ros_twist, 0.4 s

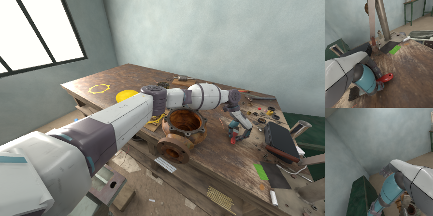R 671 -525 540, 81 -26 -52, -30 -95 0, 119, tips 21 -14 152, 30 130 154, 6 130 155. L 801 -106 25, -18 2 -98, 2 100 1, 14, tips 23 -40 153, 30 -74 154, 7 -74 154. Base. Head 32 38. Camera 213 46 571, 67 42 -61, 53 -85 0

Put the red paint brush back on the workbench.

right_twist: {linear: {x: 0.000, y: 0.000, z: 0.000}, angular: {x: 0.00, y: 0.00, z: 0.00}}
right_gripper: {position: 0.119}
right_thumb: {thumb_x: 0.000, thumb_y: 0.000, thumb_z: 0.000}
right_index: {index_x: 0.000, index_y: 0.000, index_z: 0.000}
right_middle: {middle_x: 0.000, middle_y: 0.000, middle_z: 0.000}
left_twist: {linear: {x: -0.001, y: -0.001, z: -0.005}, angular: {x: 0.00, y: 0.00, z: 0.00}}
left_gripper: {position: 0.000}
left_thumb: {thumb_x: 0.000, thumb_y: 0.000, thumb_z: 0.000}
left_index: {index_x: 0.000, index_y: 0.000, index_z: 0.000}
left_middle: {middle_x: 0.000, middle_y: 0.000, middle_z: 0.000}
cmd_vel: {linear: {x: 0.000, y: 0.000}, angular: {z: 0.000}}
head: {pan: 0.00, tilt: 0.00}
